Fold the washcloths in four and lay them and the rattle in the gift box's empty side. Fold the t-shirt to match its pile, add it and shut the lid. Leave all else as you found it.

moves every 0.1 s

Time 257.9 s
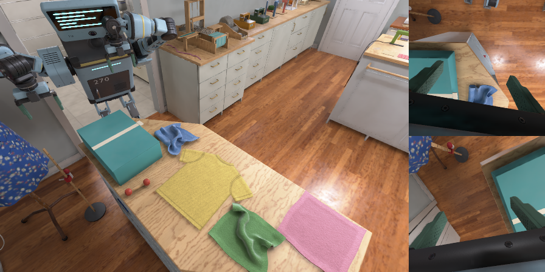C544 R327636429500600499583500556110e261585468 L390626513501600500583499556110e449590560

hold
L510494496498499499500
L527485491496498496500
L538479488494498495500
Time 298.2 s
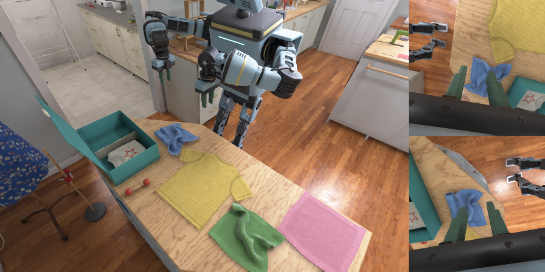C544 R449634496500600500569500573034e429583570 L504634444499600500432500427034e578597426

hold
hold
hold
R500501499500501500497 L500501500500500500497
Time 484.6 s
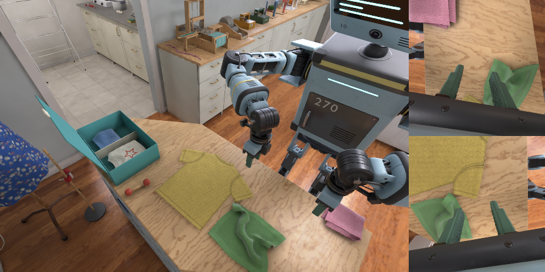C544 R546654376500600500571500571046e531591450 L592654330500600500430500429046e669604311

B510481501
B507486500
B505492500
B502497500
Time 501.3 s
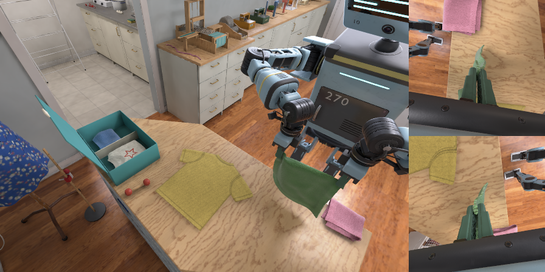C544 R573648378499600500570501571006e551589452 L609639342499600500429499429004e683597323

B482508500
L496502499
hold
hold
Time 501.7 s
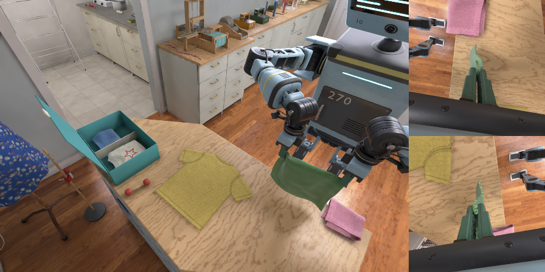C544 R576648380500600500570500571006e555589454 L613639344500600500429500429004e688597325

hold
hold
hold
hold
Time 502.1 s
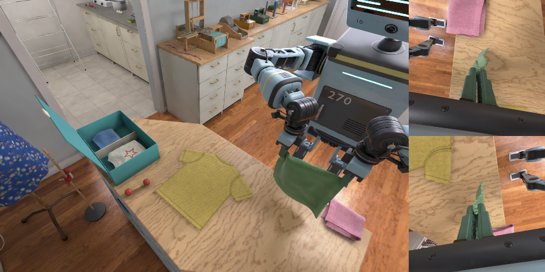C544 R576648380500600500570501571006e555589454 L613639344500600500429500429004e688597325

hold
hold
hold
hold
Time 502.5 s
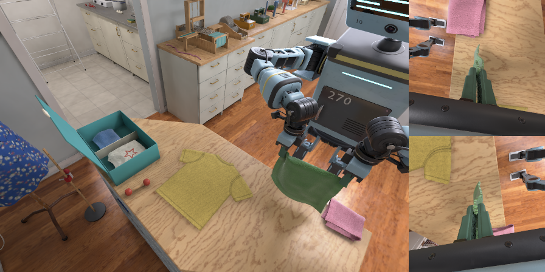C544 R576648380500600500570500571006e555589454 L613639344500600500429500429004e688597325

hold
hold
hold
hold
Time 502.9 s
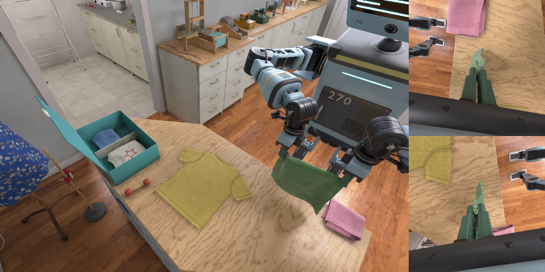C544 R576648380500600500570500571006e555589454 L613639344500600500429500429004e688597325

hold
hold
hold
hold
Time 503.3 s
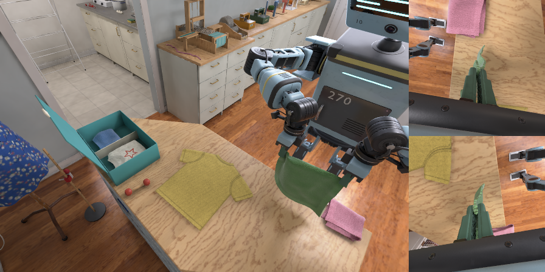C544 R576648380500600500570500571006e555589454 L613639344500600500429500429004e688597325

hold
hold
hold
hold
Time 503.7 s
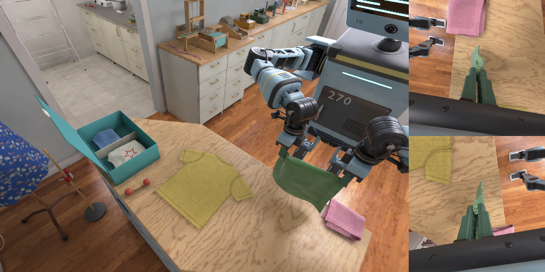C544 R576648380500600500570500571006e555589454 L613639344500600500429500429004e688597325

hold
hold
hold
hold
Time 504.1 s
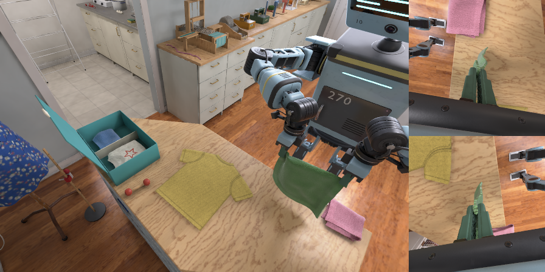C544 R576648380500600500570500571006e555589454 L613639344500600500429500429004e688597325

hold
hold
hold
hold
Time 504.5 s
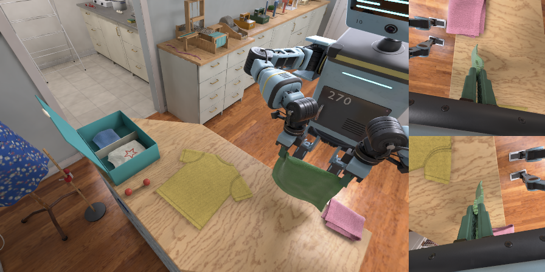C544 R576648380500600500570500571006e555589454 L613639344500600500429500429004e688597325

hold
hold
hold
hold
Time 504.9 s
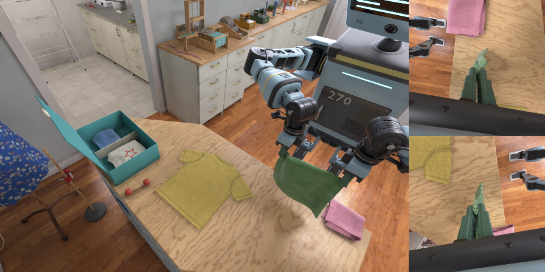C544 R576648380500600500570500571006e555589454 L613639344500600500429500429004e688597325

hold
hold
hold
hold
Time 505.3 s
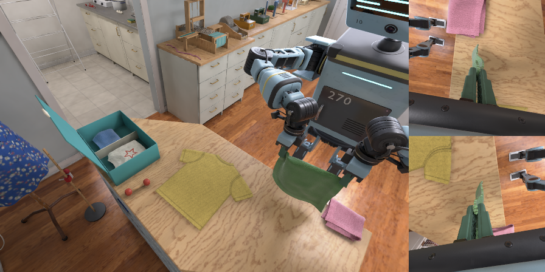C544 R576648380500600500570500571006e555589454 L613639344500600500429500429004e688597325

hold
hold
hold
hold
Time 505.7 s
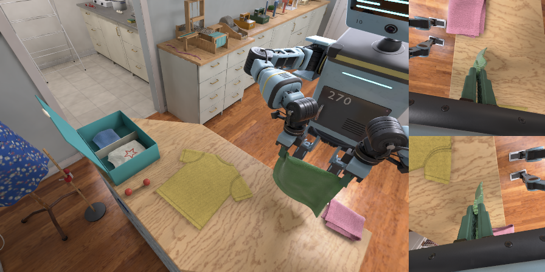C544 R576648380500600500570500571006e555589454 L613639344500600500429500429004e688597325

hold
hold
hold
hold
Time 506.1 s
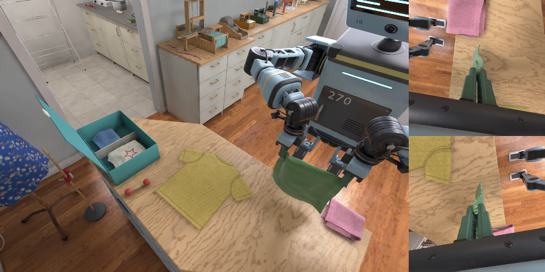C544 R576648380500600500570500571006e555589454 L613639344500600500429500429004e688597325

hold
hold
hold
R502501503 L502501503
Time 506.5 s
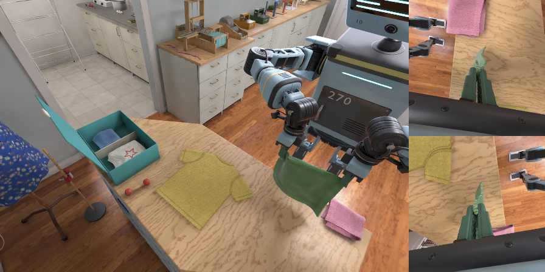C544 R576648380500600500570500571006e555589454 L613639344500600500429500429004e688597325

R504503507 L504503507
R507504512 L507504512
R509505515 L509505515500499500500
R509506515 L509506516
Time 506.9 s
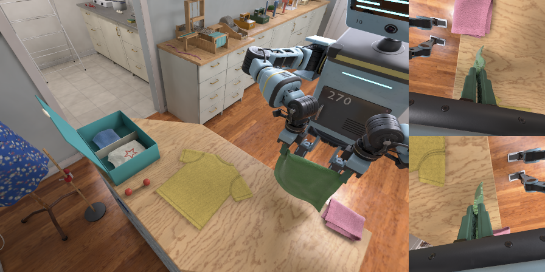C544 R580650385499600500570501571006e554590457 L616641349500600500430500429004e689598324

R509507514 L508506514
R507509511501500499500 L506509511
R504511507 L504512507
R499514502500500500500 L500514501
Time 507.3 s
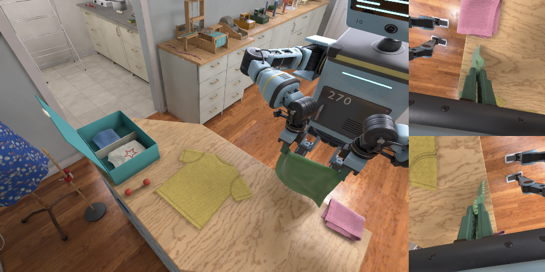C544 R582655389500600500570500571006e552592459 L619646354500600500430500429004e690601324

R495514496 L496514496
R492514492 L492513492
R490512490 L490512490
R490512490e503503494 L490512489
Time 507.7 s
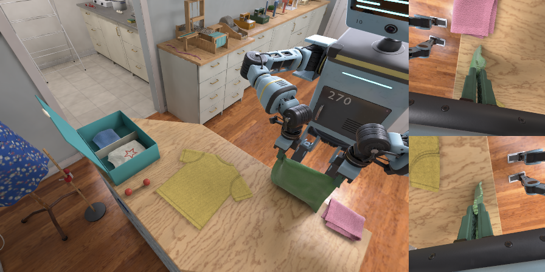C544 R578660386500600500570500571006e553595458 L615652350500600500430500429004e689604325

R490512490 L490512490
R490512489 L490513490
R490514490 L491514490
R490513490 L491513490
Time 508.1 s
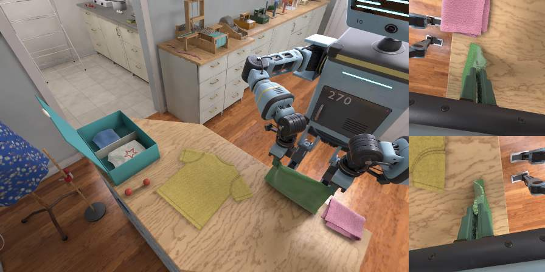C544 R574666381500600500570500571006e554598455 L611657346500600500430500429004e686606326

R491513490 L490512490
R491513490 L491513490
R490513491 L491513490
R490513491 L490513490
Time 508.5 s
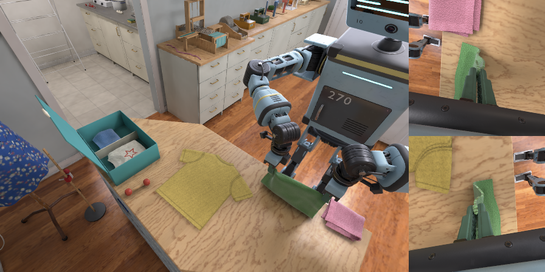C544 R569672377500600500570500571006e556602452 L606663341500600500430500429004e684609327

R490513490 L490513490
R491513490 L491513490e491502504
R491513490 L491513490
R490513490 L491513490
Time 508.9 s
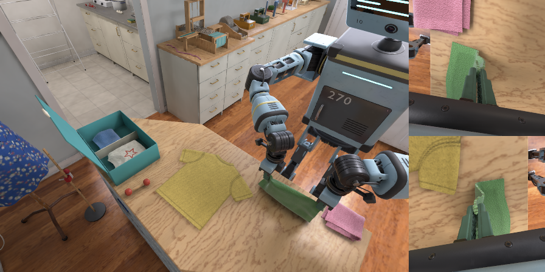C544 R566677373500600500570500571006e558606448 L602668337500600500430500429004e680611329

R490513491 L491514490
R490513490 L490513490
R491513490 L491512491
R492510493 L493510492
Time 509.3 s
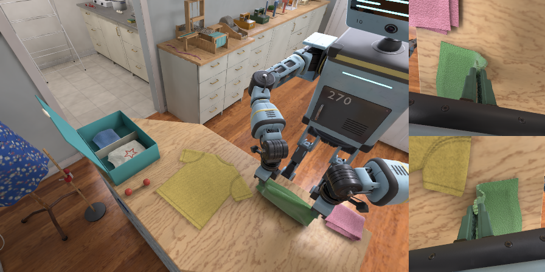C544 R561683369500600500570500571006e561610444 L598675333500600501430500429004e676613332

R495507495 L495507494
R497504497 L497504497
hold
hold
hold
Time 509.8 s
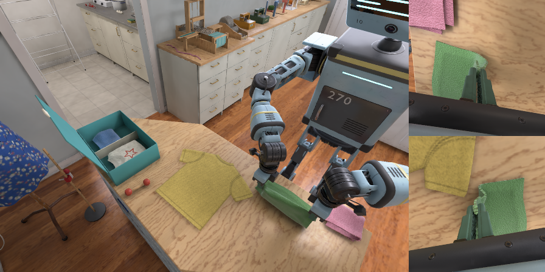C544 R560685368500600500570500571006e562611442 L596676332499600500430500429004e674614334

R499501499 L499502499
R497502497 L497504497
R495504495 L495507496
R493504495 L494509496
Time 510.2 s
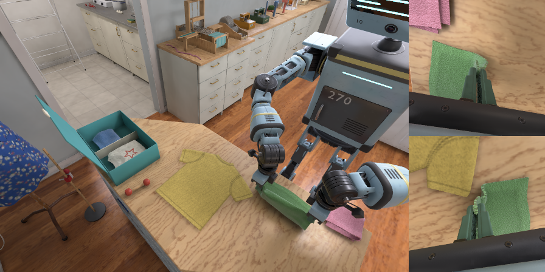C544 R558686366500600500570500571006e564612441 L595678331500600500430500429004e673615335

R492505495 L494509496
R493505494 L496509497
R494505495 L500508501
R495504496 L504507505
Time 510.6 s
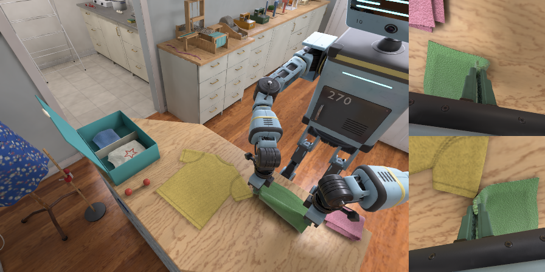C544 R555688364500600500570500571006e566614438 L594682330499600500430500429004e671617337

R500504500 L507507507
R504503504e496497503 L508507507
R505503507 L508507508
R507502507500500500500 L508507508
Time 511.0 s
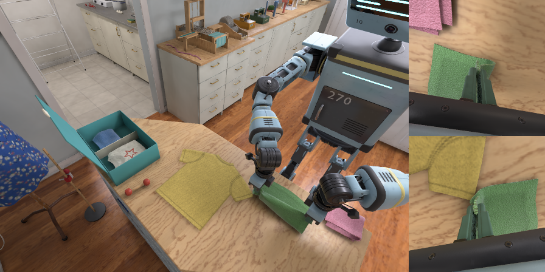C544 R556689366500600500570500571006e565614439 L597685334499600500430500429004e674619335

R508503508 L508507508
R507502508 L507506508
R507502508 L508506508e505500497
R507502508 L508507508e505500497
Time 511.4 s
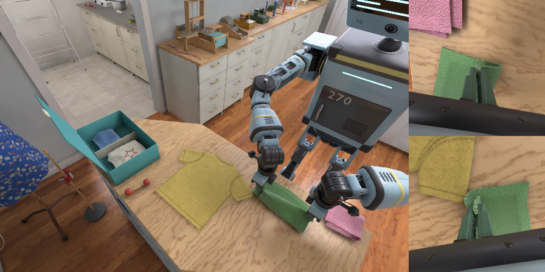C544 R560690369500600500570500571006e563614442 L601688337499600500430500429004e677620333

R508503508 L508506508e506502497
R508503507 L509506509500499499500e506504496
R507502507 L509504508e506503497
R507502508 L508504508e507502497
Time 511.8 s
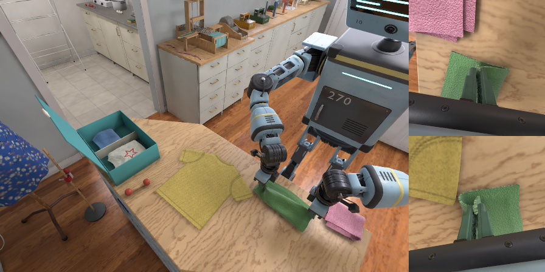C544 R563692372500600500570500571006e560614445 L605691341500600500430500428004e680622331

R507501507 L508504508
R506505506 L508507508
R503507502 L505507505
R500508500 L502508502
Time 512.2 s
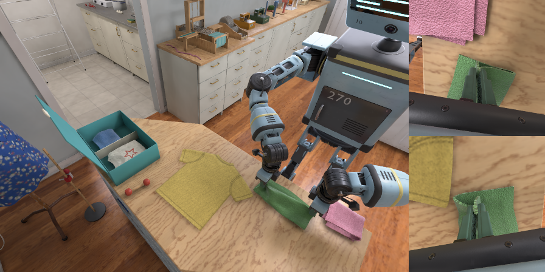C544 R565694374500600500570500571006e560614447 L607693343500600500430500428004e683623331

R499510499 L500511500
R498510498 L498512499
R498508498 L498510499
R498506499 L499507498
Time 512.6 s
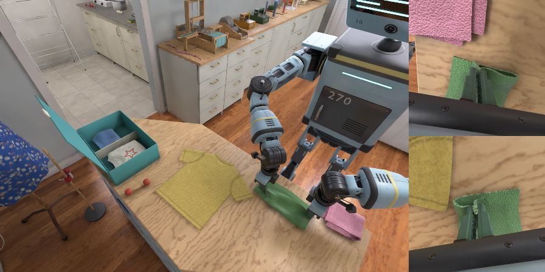C544 R565698373500600500570500571006e561617446 L607697343500600500430500428004e682625332

L501506499
hold
hold
hold
R501503500500500500510 L501502500500501500510
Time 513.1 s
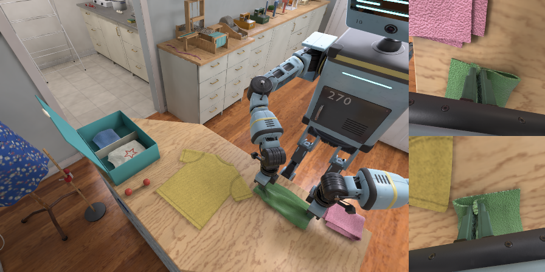C544 R564698373500600500570500571006e561617446 L607698343500600500430500428004e682626332

R502505501500500500508 L502503501
L502503501500500500500
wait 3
L500501501
hold
hold
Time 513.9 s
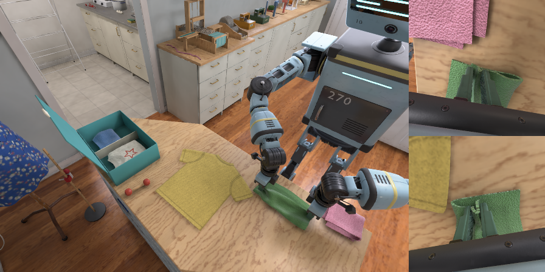C544 R565699373500600500570500571014e561618446 L607699343500600500430500429014e682626332

R505501506500500500540 L503501503500500500532
R510501510500500500540e495496506 L505501506
R511501512500500500540e495495506 L506501506
R510501511500500499540 L505501505
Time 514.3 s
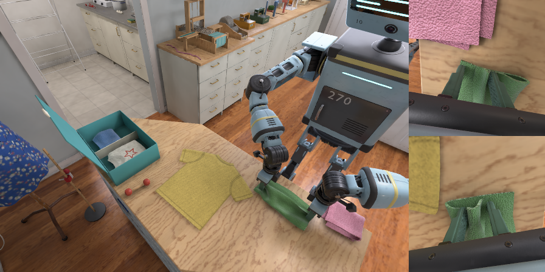C544 R568699377499600500570501571042e559616448 L609699345500600500430500429046e684626331

R506501506 L503501503
R502501502501500500500
hold
L500501500
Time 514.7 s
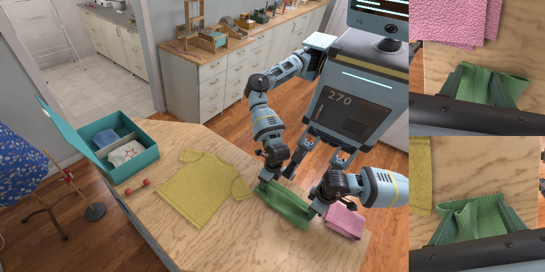C544 R570699378500600500570500571068e559616449 L610699346499600500430499429046e684626331

hold
hold
R501495500 L500495500
R501489500 L500489500
R500481500 L500481500
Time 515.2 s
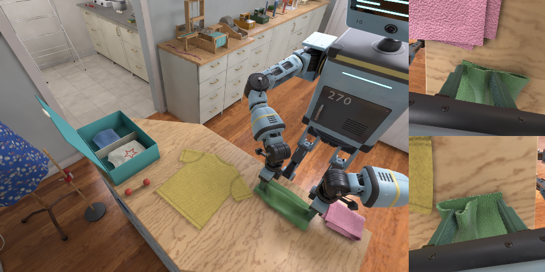C544 R570697379500600500570500571068e558615449 L610697346500600500430500429046e685625330

R500475500 L500475501
R501473501 L499472500
R501474501 L500474500
R501474500e496484503 L500474500e500484496
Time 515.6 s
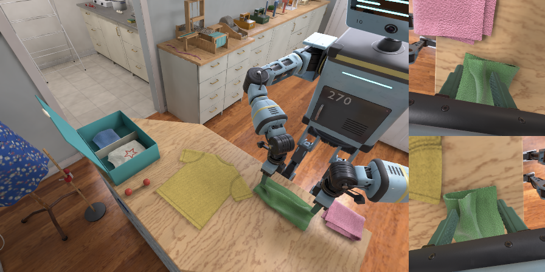C544 R570685379500600500570500571068e556609451 L610685346500600500430500429046e685620329

R500474501e497483503 L500474500
R500479501 L500479500
R500486501 L499486500
R501493500 L500493500
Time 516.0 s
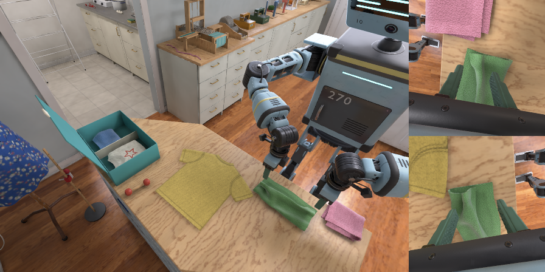C544 R570676379500600500570500571068e555604452 L610676346500600500430500429046e686615327

hold
hold
hold
hold
R498504498500500500493
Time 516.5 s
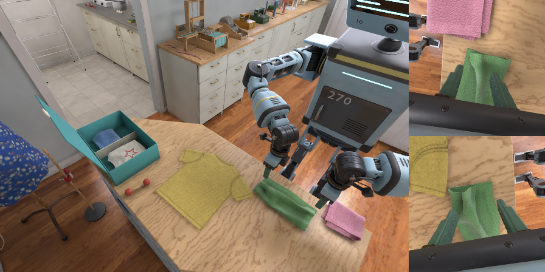C544 R571675379500600500570500571068e555603452 L610675346500600500430500429046e686614327

R496508496
R494513495500500500493
R493515493
R493516492500500500493
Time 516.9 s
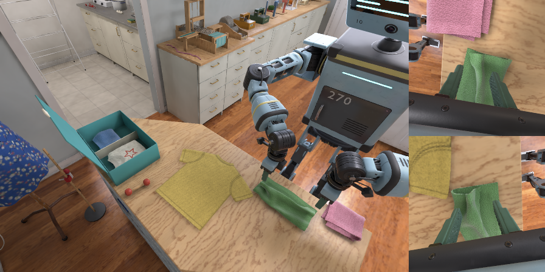C544 R568680377500600500570500571054e556607450 L610675346500600500430500429046e686614327

R493516492
R493517494500500500493
R495518495
R497519497499500500496
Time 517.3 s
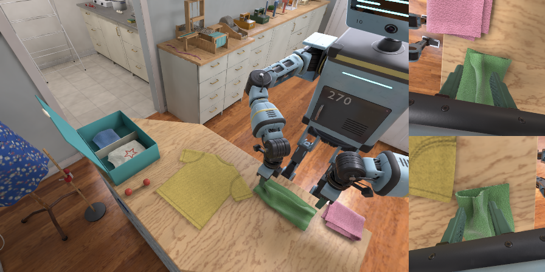C544 R565688374500600501570500571040e559611447 L610675346500600500430500429046e686614327

R499520499e503508497
R500519500
R501519500
R500515500
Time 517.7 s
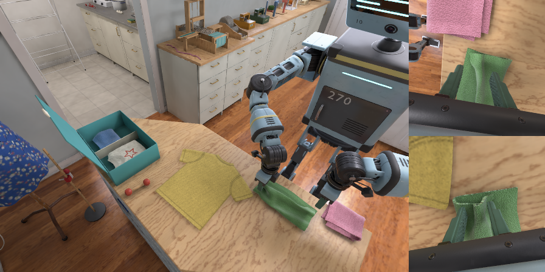C544 R565696374500600500570500571036e560616446 L610675346500600500430500429046e686615327

R500511501
R500506501
hold
hold
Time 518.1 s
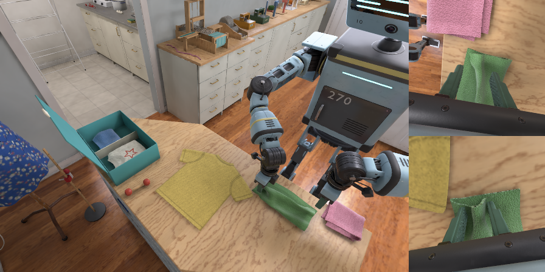C544 R565699374500600499570500571036e561617446 L610675346500600500430500429046e686614327

R503502504501500500520
R506502507
R504502505
R501502502
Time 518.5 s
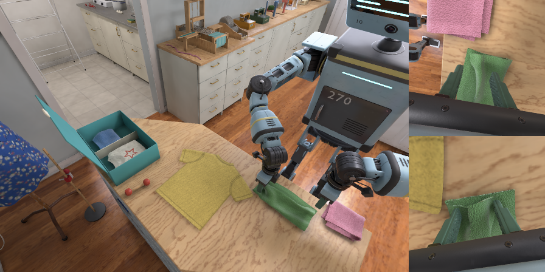C544 R567699375500600500570500571056e560617447 L610676346500600500430500429046e686615327

hold
hold
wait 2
R504502505500500500520
R507502508
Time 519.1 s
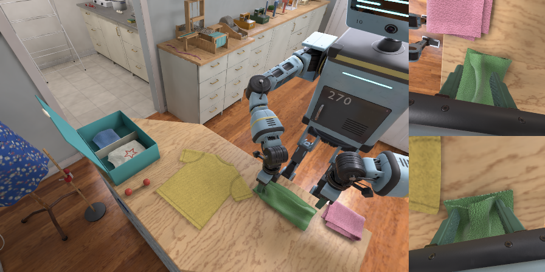C544 R568699376500600499570501571070e560617447 L610676346500600500430500429046e686615327

R505501506
hold
R500502501501500499500
hold
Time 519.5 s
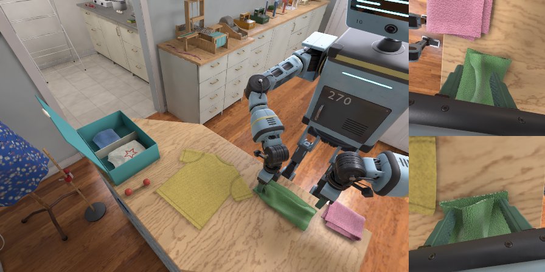C544 R568699377500600499570501571076e559617448 L610675346500600500430500429046e686615327

hold
hold
R500496499
R499489498
R498482496
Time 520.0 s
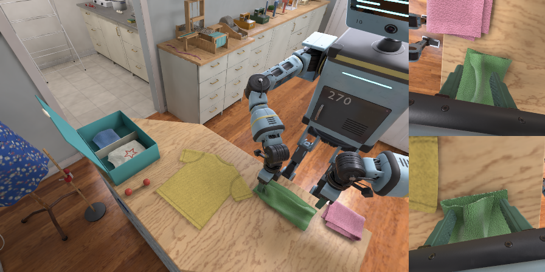C544 R568697377500600500570500571076e559616448 L610676346500600500430500429046e686615327

R497478496e498486498
R498479496
R499485497
R499493499
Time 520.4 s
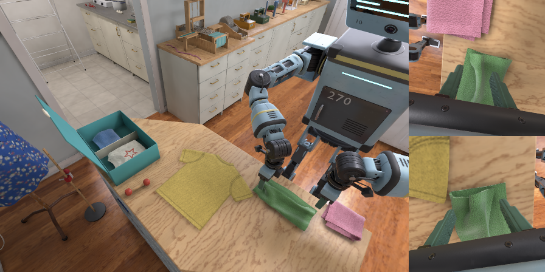C544 R567689375500600500570500571076e558611448 L610675346500600500430500429046e686615327

R499498500
R500500500
hold
hold
hold
